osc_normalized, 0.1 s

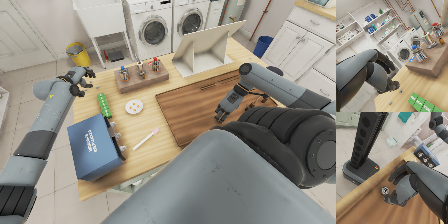R 191 -480 64, 1 0 -100, 3 100 0, 38, tips 17 20 124, 26 74 125, 6 74 124, -13 41 66. L 745 -79 148, 33 -33 -89, -62 63 -47, 32, tips 17 -23 124, 26 -71 125, 6 -71 124, -15 -71 121. Base. Head -40 57. Camera 104 -46 634, 42 -36 -83, -65 -76 0

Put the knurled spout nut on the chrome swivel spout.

[0.000, 0.009, -0.063, 0.000, 0.000, 0.000, 0.21, 0.000, 0.000, 0.000, 0.000, 0.000, 0.000, 0.000, 0.000, 0.000, 0.000, 0.000, 0.000, 0.000, 0.000, 0.000, 0.000, 0.000, 0.000, 0.34, 0.000, 0.000, 0.000, 0.000, 0.000, 0.000, 0.000, 0.000, 0.000, 0.000, 0.000, 0.000, 0.000, 0.000, 0.000, 0.000, 0.000]
